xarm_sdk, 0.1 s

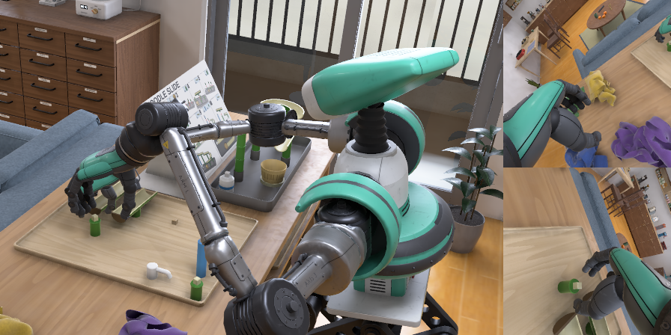R 694 10 76, 14 -22 -97, 84 54 1, 49, tips 15 14 124, 24 78 125, 6 79 125, -10 41 66, -21 39 59. L 432 388 370, 0 -1 -100, -100 -1 0, 50, tips 15 -14 124, 21 -79 126, 4 -80 125, -12 -80 122, -27 -82 109. Base. Camera -63 1220 975, 25 -84 -47, -94 -33 9
right.set_servo_cartesian([693.7, 9.6, 76.4, 179.6, 15.1, 122.3])
right.set_gripper_position(436)
right.move_thumb(14.6, 14.4, 123.9)
right.move_index(23.5, 78.2, 125.0)
right.move_middle(6.3, 78.9, 125.1)
right.move_ring(-10.0, 40.5, 66.0)
right.move_little(-21.2, 38.6, 59.0)
left.set_servo_cartesian([432.4, 388.0, 370.3, -179.8, -0.3, -89.5])
left.set_gripper_position(446)
left.move_thumb(15.3, -14.1, 124.3)
left.move_index(20.9, -79.2, 125.6)
left.move_middle(4.1, -79.6, 125.1)
left.move_ring(-12.4, -80.3, 121.6)
left.move_little(-27.5, -82.0, 109.3)
base.move(0.0, 0.0, 0.0)

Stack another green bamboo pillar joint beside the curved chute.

right.set_servo_cartesian([694.5, 9.6, 54.3, 179.8, 14.7, 122.0])
right.set_gripper_position(371)
right.move_thumb(14.6, 18.8, 123.8)
right.move_index(23.5, 74.3, 125.0)
right.move_middle(6.3, 74.1, 125.1)
right.move_ring(-10.2, 40.5, 65.3)
right.move_little(-20.9, 38.6, 59.1)
left.set_servo_cartesian([432.6, 387.9, 370.2, -179.9, -0.3, -89.5])
left.set_gripper_position(447)
left.move_thumb(15.2, -13.3, 124.4)
left.move_index(20.9, -79.1, 125.6)
left.move_middle(4.1, -79.7, 125.3)
left.move_ring(-12.4, -80.4, 121.6)
base.move(0.0, 0.2, 0.0)
